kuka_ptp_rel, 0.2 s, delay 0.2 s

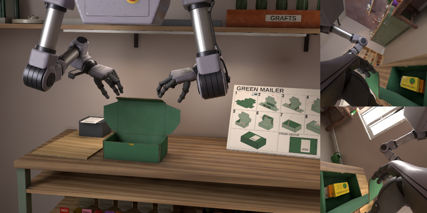R joints -14 13 129 79 -107 -100, 261 -118 240, 16 50 -85, -60 73 32, 81, tips 15 -2 124, 25 95 126, 5 95 126, -11 40 66, -27 37 60. L joints -13 14 128 80 -107 -100, 264 123 240, 15 -50 -85, 61 72 -32, 81, tips 15 1 125, 25 -94 126, 5 -95 125, -11 -40 66, -27 -38 59. Torso joints 623. Base. Camera -1371 -388 495, 97 18 -18, 19 -98 2

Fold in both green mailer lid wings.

R: PTP_REL {A1 -1.78, A2 -4.07, A3 -1.35, A4 -7.31, A5 1.04, A6 -4.39}
R: GRIP(80.7)
L: PTP_REL {A1 -1.15, A2 -2.94, A3 -1.74, A4 -5.98, A5 0.75, A6 -4.30}
L: GRIP(80.6)
